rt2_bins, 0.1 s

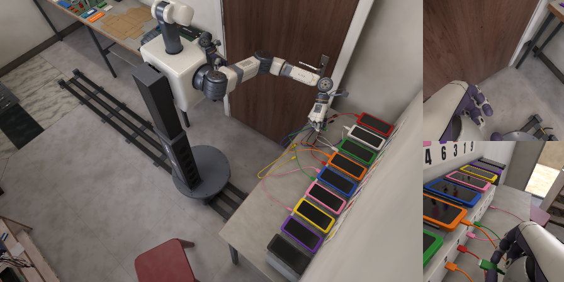R 399 -616 960, -1 -40 -92, -99 -10 6, 3, tips 17 32 106, 19 55 108, 7 45 64, -10 43 57, -22 41 52. L 365 64 946, -51 -44 -74, -86 21 46, 14, tips 17 -26 106, 17 -67 108, 7 -43 74, -10 -40 66, -21 -39 60. Base. Camera -452 -865 2104, 31 45 -84, 72 -69 -10

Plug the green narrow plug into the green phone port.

0 129 120 119 128 128 128 255 128 129 127 128 127 127 128 128 128 128 128 128 128 128 128 128 128 128 128 128 128 216 128 128 128 128 128 128 128 128 128 128 128 128 128 128 128 128 128 128
